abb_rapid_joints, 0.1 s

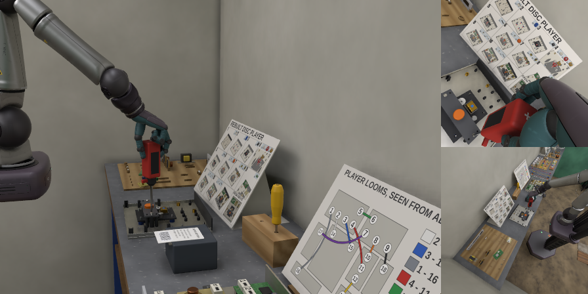R joints 35 5 16 125 48 29 -78, 443 -51 1052, 0 0 -100, 94 34 0, 36, tips 12 20 124, 23 70 125, 5 71 125, -10 44 56, -22 41 51. Torso joints 719. Base. Camera 254 -1436 1368, 27 94 -21, 96 -27 1
MoveAbsJ [35.2,5.1,15.7,124.6,47.6,29.2,-77.6], vmax, fine, tool0;
g_MoveTo 35.8;
Set_thumb [12.4,20.1,123.8];
Set_index [23.1,70.4,124.9];
Set_middle [4.9,71.4,125.0];
Set_ring [-10.5,43.5,55.6];
Set_little [-22.2,41.5,50.9];
Set_torso [718.9];
Set_base [0.0,0.0,0.0];

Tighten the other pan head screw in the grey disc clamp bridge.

MoveAbsJ [35.4,6.0,15.9,125.2,48.7,28.3,-79.1], vmax, fine, tool0;
g_MoveTo 20.3;
Set_thumb [17.4,53.1,113.8];
Set_index [21.2,53.7,120.7];
Set_middle [4.8,55.6,119.4];
Set_ring [-10.6,43.6,55.4];
Set_little [-21.5,41.5,51.6];
Set_base [0.0,-0.1,0.0];
